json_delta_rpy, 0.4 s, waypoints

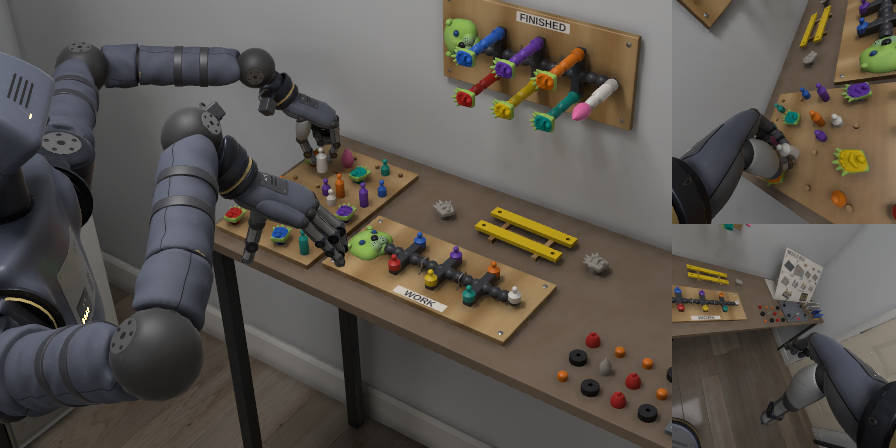R 433 -88 324, 0 0 -100, 100 0 0, 96, tips 15 -12 123, 21 106 124, 4 106 125, -13 107 122, -28 104 102. L 478 557 58, 0 0 -100, -100 0 0, 5, tips 15 -33 125, 15 -63 125, 6 -43 72, -10 -40 64, -21 -39 57. Base. Camera 485 -1261 1205, 1 81 -58, 100 -5 -7

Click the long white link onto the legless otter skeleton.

{"right": {"position": {"x": -0.2, "y": -0.4, "z": 0.1}}, "left": {"position": {"x": 30.0, "y": -44.3, "z": 45.8}, "grip": 0.00, "thumb": {"thumb_x": 2.0, "thumb_y": -21.0, "thumb_z": -8.0}, "index": {"index_x": 3.0, "index_y": 20.0, "index_z": -8.0}, "middle": {"middle_x": 0.0, "middle_y": 0.0, "middle_z": -4.6}, "ring": {"ring_x": 0.1, "ring_y": 0.1, "ring_z": -4.4}, "little": {"little_x": 1.0, "little_y": -1.0, "little_z": -3.0}}}
